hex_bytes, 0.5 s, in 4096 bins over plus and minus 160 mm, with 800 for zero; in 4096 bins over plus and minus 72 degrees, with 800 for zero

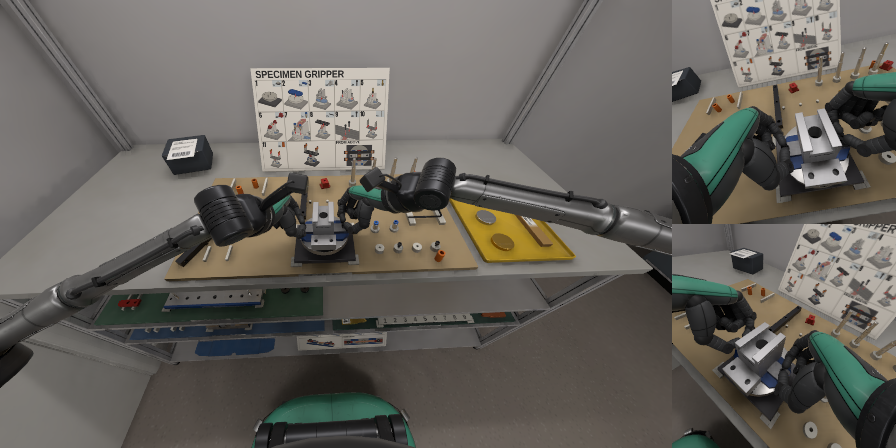R 20 380 333, -42 89 -17, -36 0 93, 0, tips 18 37 106, 19 56 107, 7 43 68, -9 40 60, -21 40 55. L -70 380 330, 44 89 11, 22 1 -97, 0, tips 18 -36 106, 19 -55 108, 6 -44 69, -10 -40 62, -21 -39 55. Base. Head -3 40. Camera 455, 1 74 67, 100 -1 0

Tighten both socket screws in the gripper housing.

7EC7F97E05D97F7C17FF280180F7FA7F77F17F88018017DB80180B7E17F77FB7E48098078015EC804C10FFF8007DD7DD80C82D7DF8017FF7D07FF8007EB7FC7EE7DD804801800800800
